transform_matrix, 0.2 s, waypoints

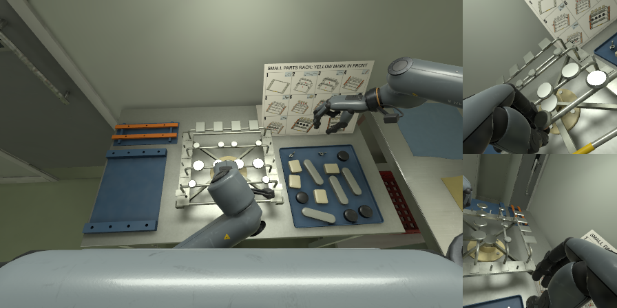R 520 -299 230, -14 22 -97, 58 81 10, 22, tips 17 27 124, 25 66 125, 6 66 124, -13 40 67. L 345 4 165, -9 4 -100, -99 -11 8, 0, tips 17 -43 122, 24 -53 125, 6 -51 123, -14 -43 56. Base. Head 0 60. Camera 117 0 753, 50 0 -87, 0 -100 0
right matrix: -0.803 0.580 -0.137 0.520 0.546 0.808 0.221 -0.299 0.239 0.102 -0.966 0.230; gripper: 0.022; thumb: 0.017 0.027 0.124; index: 0.025 0.066 0.125; middle: 0.006 0.066 0.124; ring: -0.013 0.040 0.067
left matrix: 0.103 -0.991 -0.087 0.345 -0.994 -0.106 0.036 0.004 -0.045 0.083 -0.996 0.165; gripper: 0.000; thumb: 0.017 -0.043 0.122; index: 0.024 -0.053 0.125; middle: 0.006 -0.051 0.123; ring: -0.014 -0.043 0.056
base: 0.000 0.000 0.000
head: -0.002 1.046

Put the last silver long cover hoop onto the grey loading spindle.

right matrix: -0.803 0.580 -0.138 0.520 0.546 0.808 0.221 -0.298 0.239 0.102 -0.966 0.230; thumb: 0.017 0.027 0.123; middle: 0.006 0.066 0.125; ring: -0.013 0.040 0.066
left matrix: 0.089 -0.990 -0.108 0.344 -0.995 -0.093 0.038 0.004 -0.048 0.104 -0.993 0.159; thumb: 0.019 -0.057 0.117; index: 0.023 -0.043 0.120; middle: 0.006 -0.046 0.120; ring: -0.013 -0.043 0.056
head: -0.001 1.046
